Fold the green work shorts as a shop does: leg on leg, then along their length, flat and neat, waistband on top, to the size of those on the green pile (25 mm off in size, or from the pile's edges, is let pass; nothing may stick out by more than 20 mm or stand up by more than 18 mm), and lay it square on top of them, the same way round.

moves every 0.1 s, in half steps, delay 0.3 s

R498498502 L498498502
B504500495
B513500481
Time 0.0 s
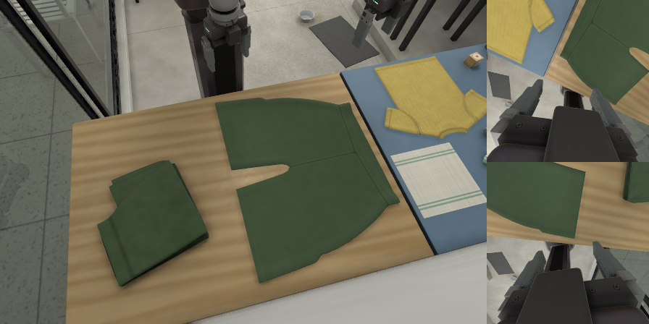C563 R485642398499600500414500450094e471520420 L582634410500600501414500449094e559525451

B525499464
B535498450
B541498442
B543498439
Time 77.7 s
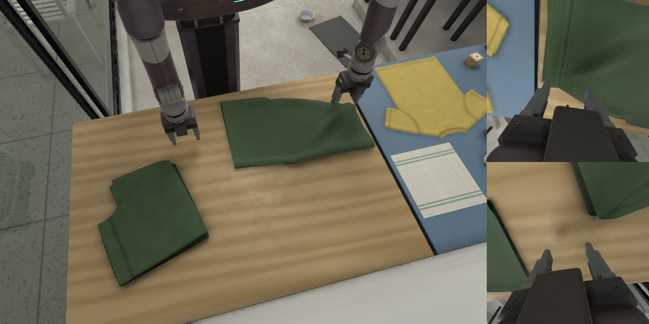C563 R447698369500600499403500478065e444570376 L581695404500600500403500478066e568570417

L517498521 B507489500
L517498521 B507489500
L517498519 B506489500
L515498517 B506490500
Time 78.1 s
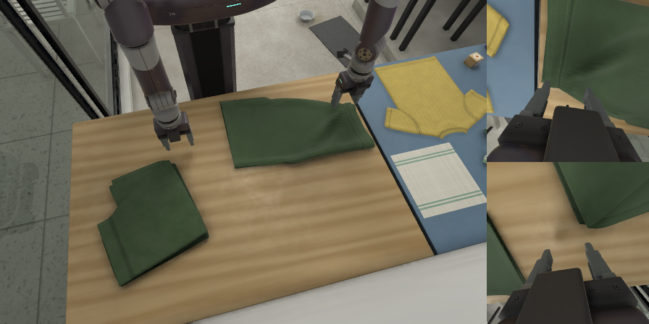C563 R442698364500600499403500478065e440570372 L581695404500600500403500478066e567570416

L513496517 B506491500
L513498515 B506491500
L513498515 B505492500
L511498513 B505493500
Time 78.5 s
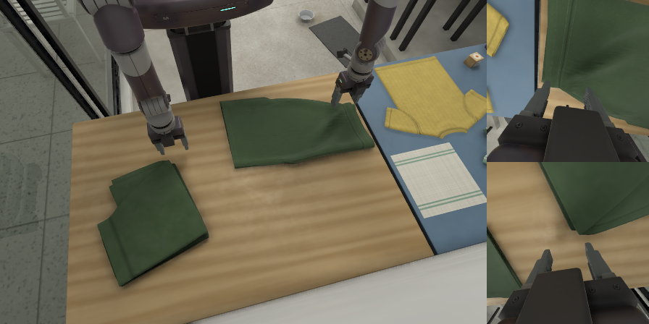C563 R438698360500600499403500477065e436570368 L581695404500600500403500478066e565570415

L511498513 B504493500
L511498513 B504493500
L507498512 B504494500
L504498510 B504495500
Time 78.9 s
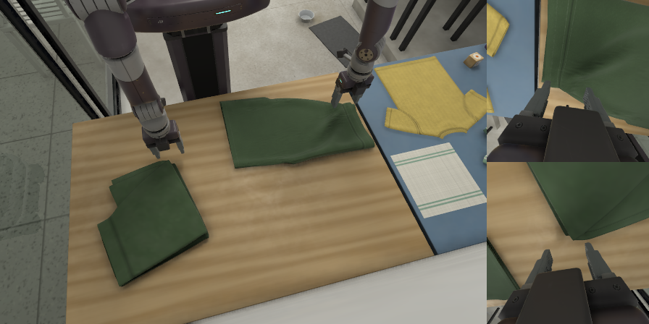C563 R435698357500600500403500477065e433570365 L581695404500600499403500477066e564570415

L506498508 B503496500
L506498508 B502496500
L502498508 B502497500
L500498506 B501498500
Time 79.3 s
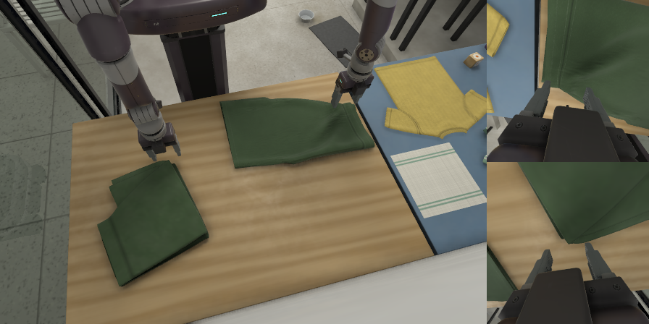C563 R433698355500600500403500477065e431570363 L581695404500600500403500478066e564571414

L500498504 B501498500
L500498504
hold
hold
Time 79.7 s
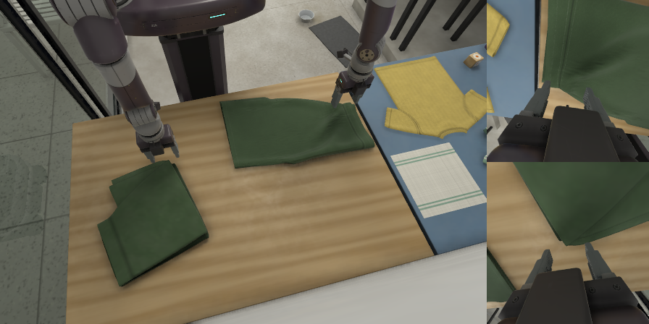C563 R432698355500600500403500478065e430570362 L581695404500600500403500477066e563571414

hold
R494490502 L502498496500500500497
R490480504 L508498492500500500494
R484468505 L511500485
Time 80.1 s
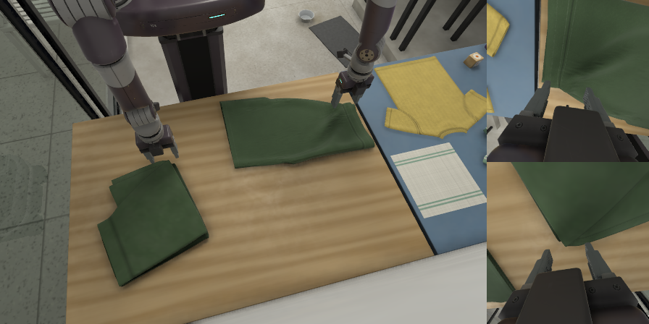C563 R432698354500600499403500477065e430570362 L581695404500600500403500477066e563571414

R478458505 L515500479500500500495
R472454505 L517504477
R464452504 L519506477500500498495
R460452506 L517508479
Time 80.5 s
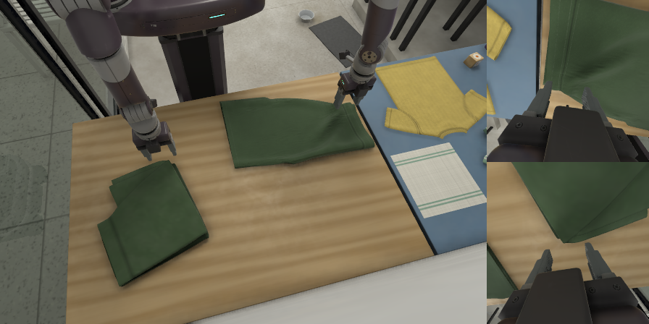C563 R430692355500600499403500478065e427564363 L583696401500600500403500477055e563572413

R458454506502500502500 L513510479500500500497
R454456504 L511510483
R450458504 L509512486
R444462507 L505514488
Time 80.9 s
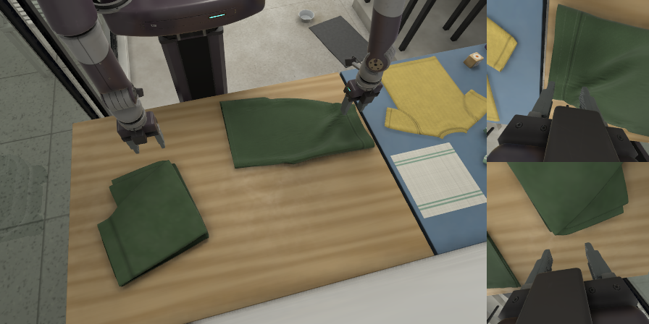C563 R423682356500600499403500477065e420554366 L588698396500600500403500477047e564577410

R438464505 L505518488
R438468503 L503520490
R444472503 L502518494
R456480502 L500514498
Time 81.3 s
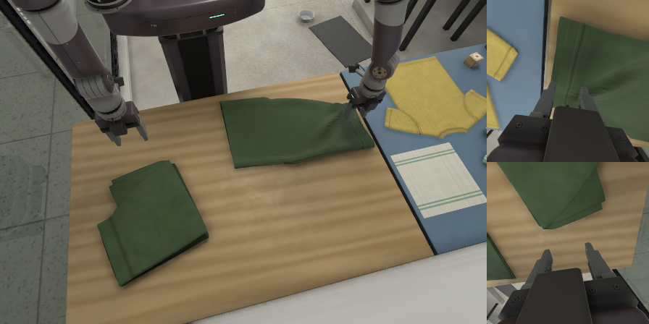C563 R412673357500600500403500477065e410545369 L590702393499600501403500477047e564582409

R470486502 L500510500
R482492501 L500504500
Re493494478
R498498500e497496476
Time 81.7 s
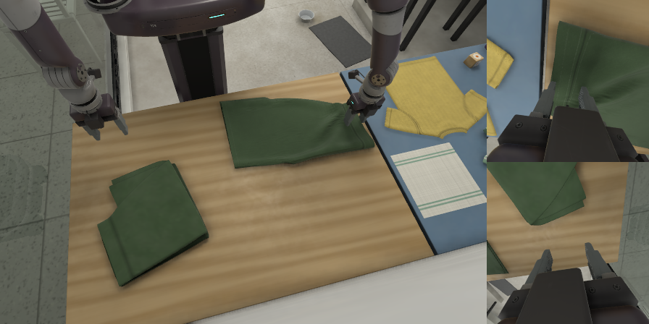C563 R401668358500600500403500477065e403541370 L590706391500600500403500477047e565586408

Re497496480
Re499498488
Re499498490
Re499498490
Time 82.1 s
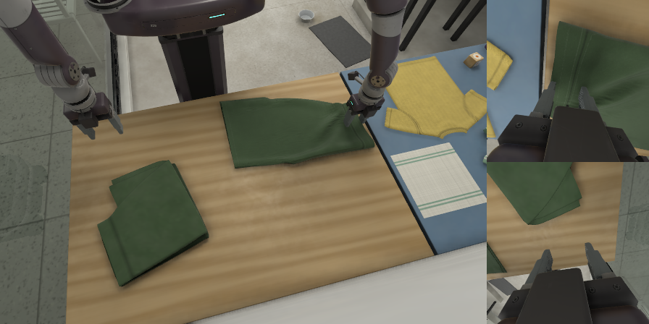C563 R400667358500600500403500478065e402540368 L591706391500600500403500477047e565586408

Re499498490
Re499500490
Re499500490
Re499498490
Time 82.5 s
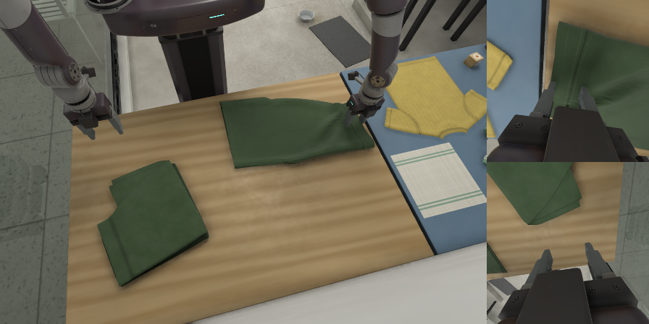C563 R400667358500600500403500478065e402540369 L591706391500600500403500477047e565586408

Re499498490
Re499498490
Re499498490
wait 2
L494500500498500500497
L490504499498498502500
L492506500
L496508500
L498506502
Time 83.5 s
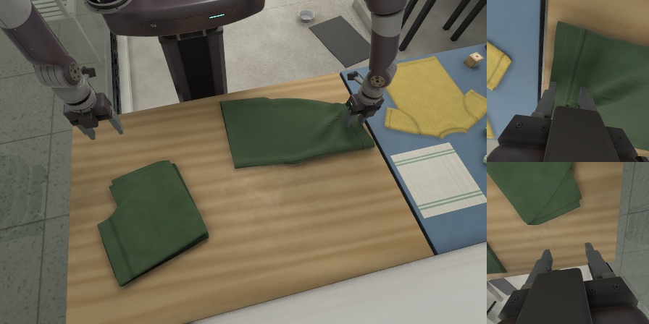C563 R400667358500600500403500478065e402540369 L590707391499600500403499477044e564586408

L498504502
hold
hold
hold
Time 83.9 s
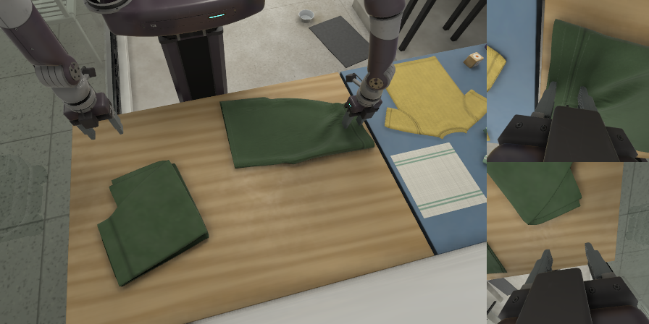C563 R400667358500600500403500478065e402541369 L589708391499600500403499477044e564588408

L500500502
L500502502
L498504500
L498504500
L498504502
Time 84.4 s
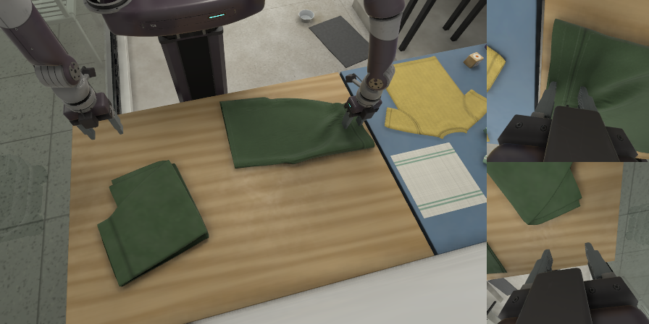C563 R400667358500600500403500478065e402541369 L590709391499600500403499477044e565588408

L498504502
L498504500500500500494
L494504500
L492504500500500500494
L492504500
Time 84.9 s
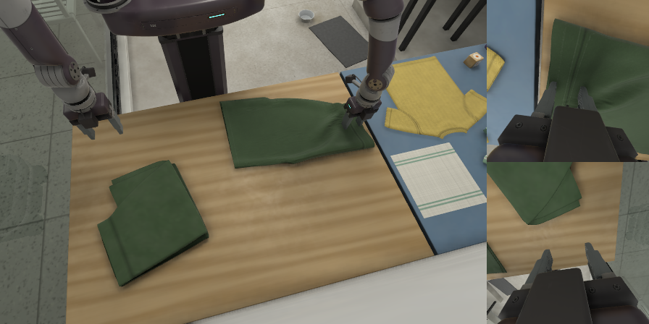C563 R400667358500600500403500478065e402541369 L590709391499600500403499476038e564589408

L490504501500502502494
L490504501
L490504501498500500494
L488504501
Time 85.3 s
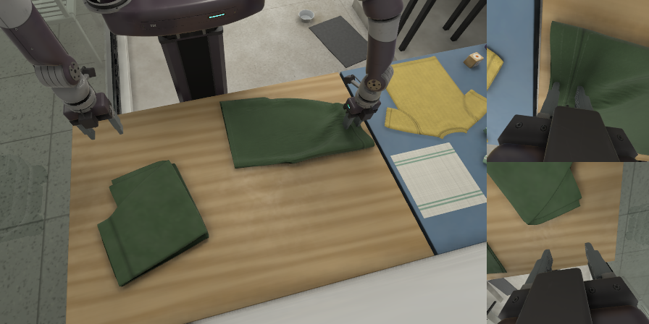C563 R400667358500600500403500478065e402541369 L589709390499600500403499477027e564589407

L488506501500500502493
L488506503
L488504503500500502494
L488504503
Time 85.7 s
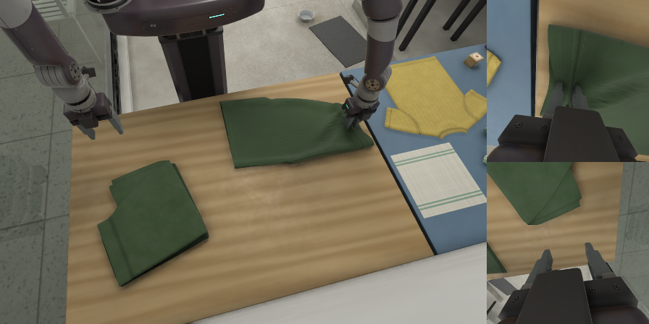C563 R400667358500600500403500478065e402541369 L588709390500600499403499477016e564588407

L490506502500500500497
hold
L494504502
hold
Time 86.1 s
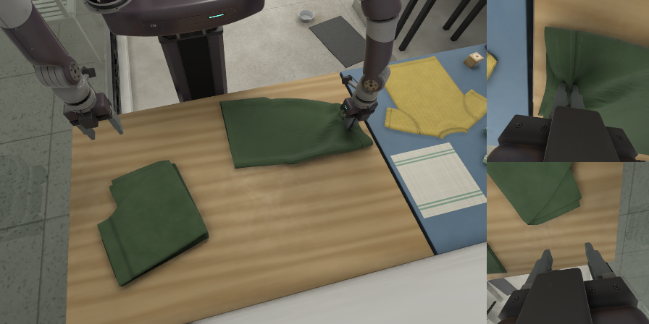C563 R400667358500600500403500478065e402541369 L586709390499600499403499477007e563588406

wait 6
L494506504
hold
hold
hold
hold
L496504502
hold
hold
L494506504
hold
hold
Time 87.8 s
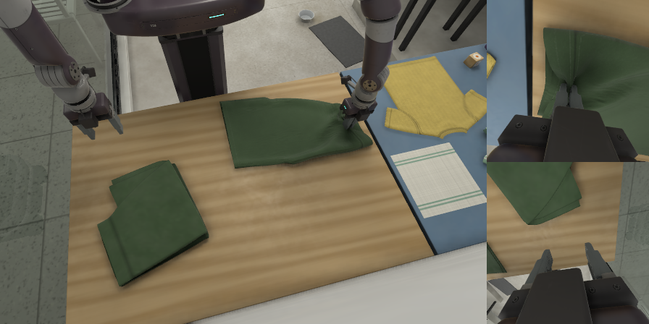C563 R400667358500600500403500478065e402541369 L586709390500600499403499477007e563588406

L496504502
hold
hold
L494506504
hold
hold
L496504502
hold
hold
hold
L494506502
hold
hold
L496504504
hold
L496506502
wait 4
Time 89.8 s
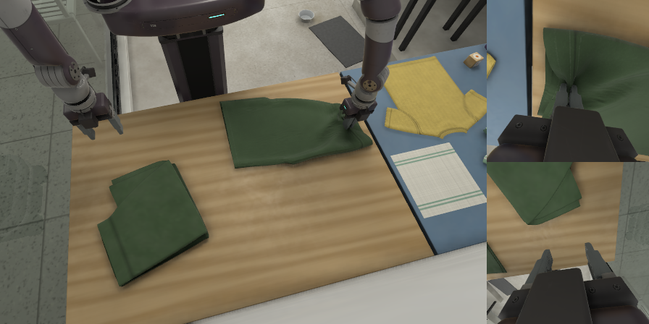C563 R400667358500600500403500478065e402541369 L586709390500600499403499477007e563588406

hold
L496504504
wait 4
L496506502
hold
hold
hold
L496504504
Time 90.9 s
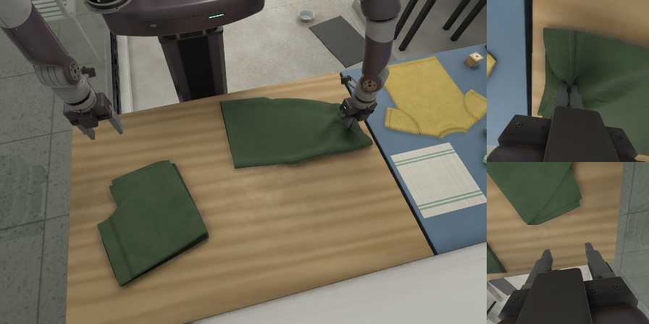C563 R400667358500600500403500478065e402541369 L586709390499600499403499477007e563588406

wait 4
L496496502
L494494502
L494488502500500502500
L494478500
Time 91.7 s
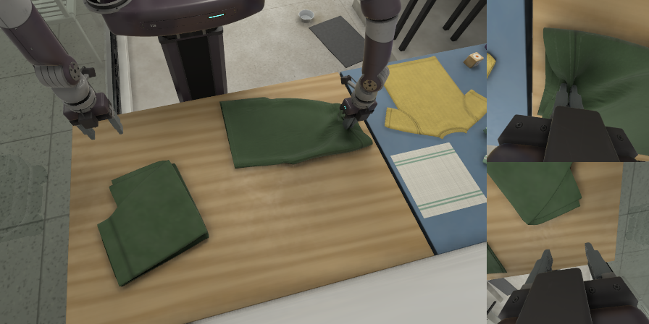C563 R400667358500600500403500478065e402541369 L586709390499600499403499477007e563587406

L492472500502502502500
L490468501
L488468501
L490470499
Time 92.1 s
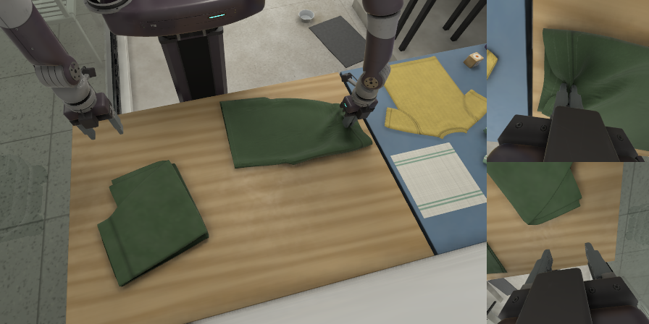C563 R400667358499600500403500478065e402541369 L585704389498600500403498477007e562583406

L490470499
L488468499
L486468499500500498500
L484470499
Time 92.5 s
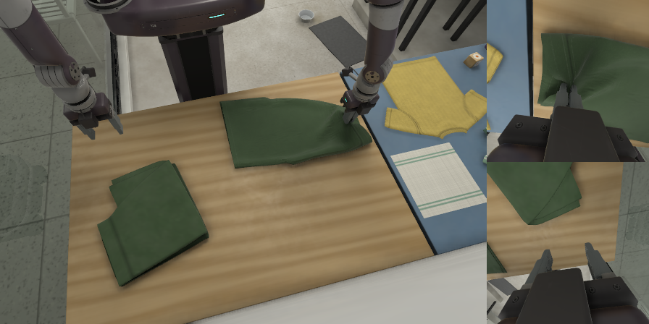C563 R400667358499600500403500478065e402541369 L582698389498600500403498477007e561577406

L482474499
L484478499
L488482499
L492486500
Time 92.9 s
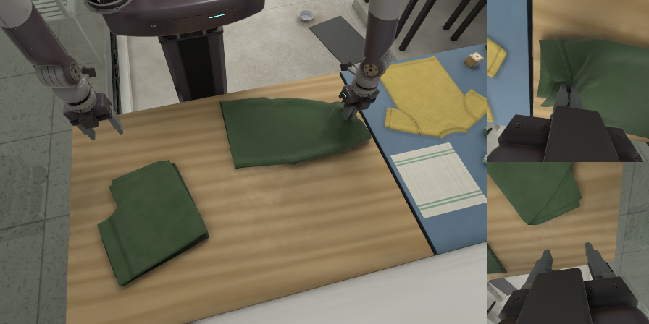C563 R400667358500600500403500478065e402541369 L579692388499600500403499477007e558570405

L496492500
hold
hold
L498498502
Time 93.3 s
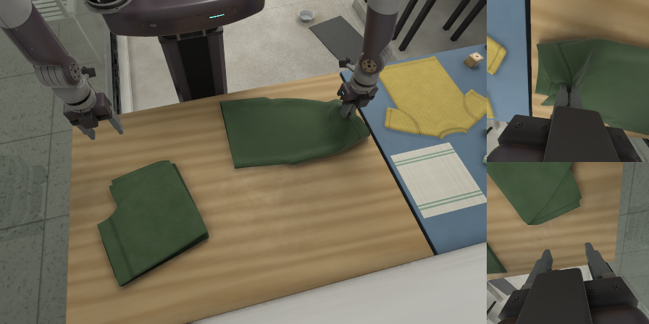C563 R400667358500600500403500478065e402541369 L578689388499600500403499478007e557567405

L498500502
L502504502
L508508504
L512516505
L516522505
L516526505
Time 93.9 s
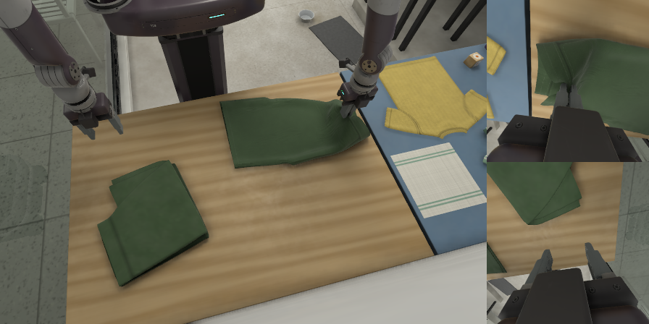C563 R400667358500600500403500478065e402541369 L579691388499600500403499477007e558569405

L516528505
L514528505
L512526505
L510526503
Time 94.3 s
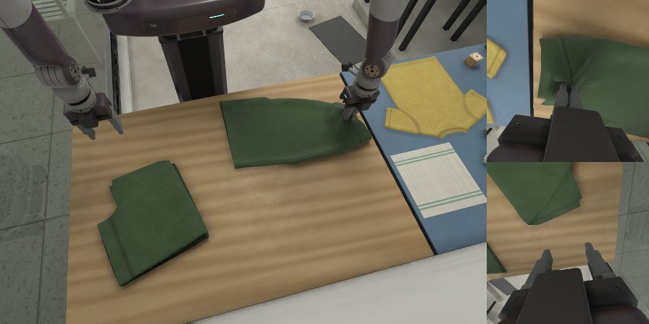C563 R400667358500600500403500478065e402541369 L583697389498600500403499477007e561575406

L508526504
L506526504
L504522504
L504516502
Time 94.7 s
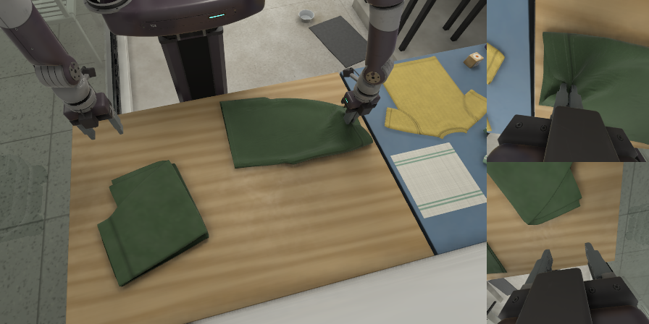C563 R400667358500600500403500478065e402541369 L585703389498600500403499478007e562582406

L504510502498498498511
L504504504
L506498504500500500515
L510496503500500502500
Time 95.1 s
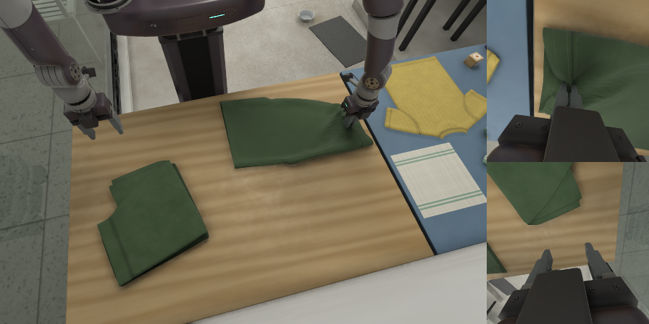C563 R400667358500600500403500478065e402541369 L586708390499600500403499477015e563586407

L512494503498500504512
L512492505498500504500
L510492505500500504510
L510490503500500504500
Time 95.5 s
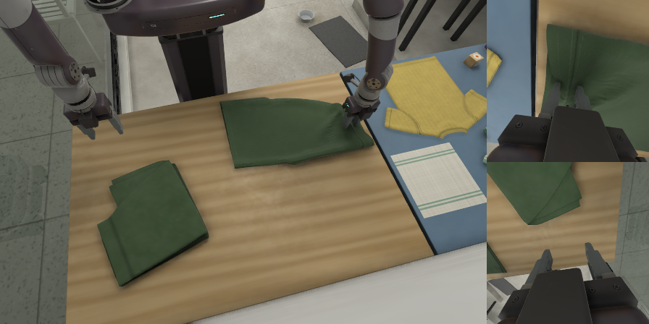C563 R400667358500600500403500478065e402541369 L589708390497600499403497477042e564587408

L510490503498500504508
L506494504498500504500
L502496502498500504500
hold
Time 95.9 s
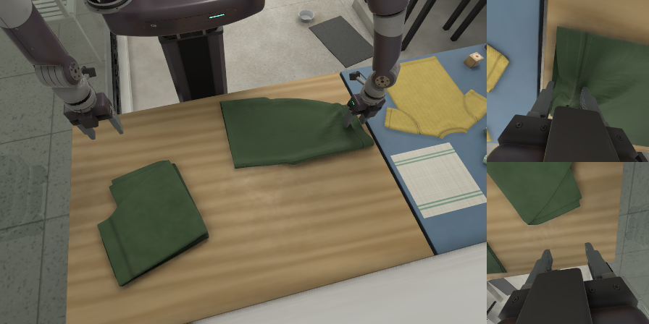C563 R400667358500600500403500478065e402541369 L591706391494600499403494477060e566587410

hold
hold
L496504502500500500504
L494510500502500498506
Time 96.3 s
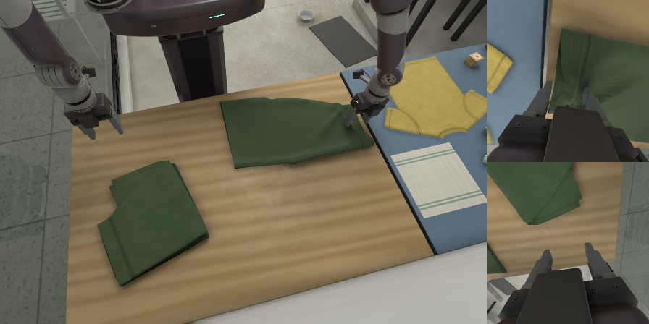C563 R400667358499600500403500478065e402541369 L592706391492600498403492477060e567588410

L494510500
L498508500
L498508502
L498506502
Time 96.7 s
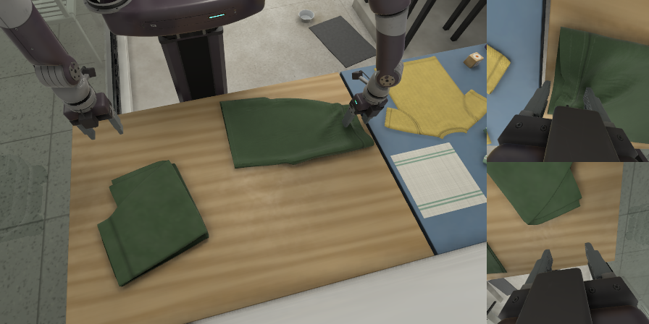C563 R400667358499600500403500478065e402541369 L591708391493600499403493477066e566589410

hold
hold
hold
L498500502
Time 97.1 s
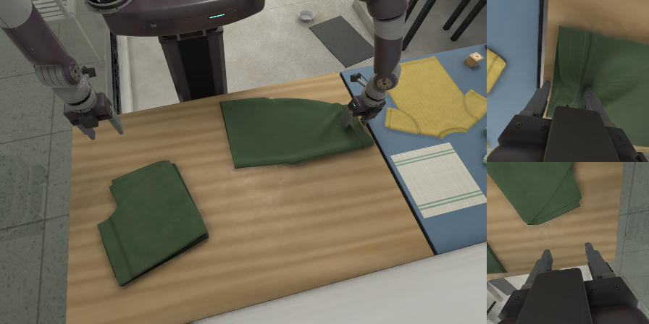C563 R400667358499600500403500478065e402541369 L591709391493600499403493477066e566591410

L498502502
L498504500
L498504500
L498504502
hold
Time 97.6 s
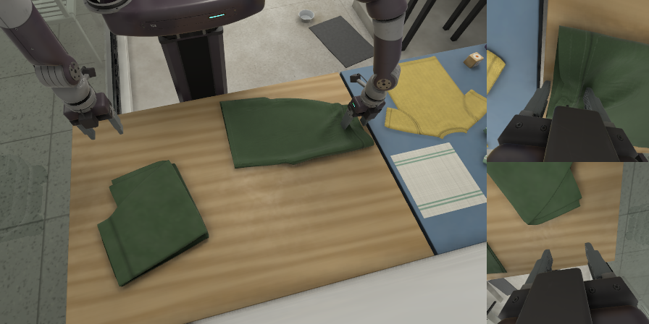C563 R400667358500600500403500478065e402541369 L591710391493600499403493477066e566591410

hold
hold
L496504500500500500492
L492504500498500502500
L490504501498500502492
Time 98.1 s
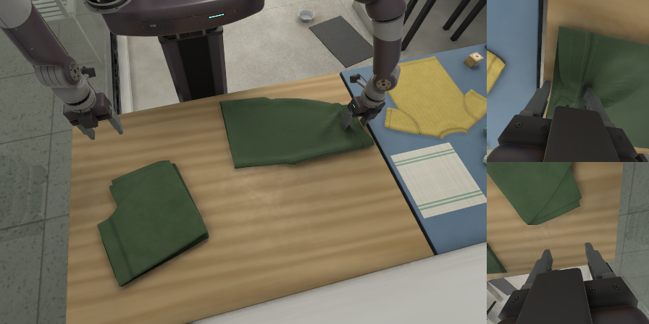C563 R400667358500600500403500478065e402541369 L591710391493600499403493477066e566592409

L490504501500500502500
L488504501500500504493
L486504499
L488504501498500504492
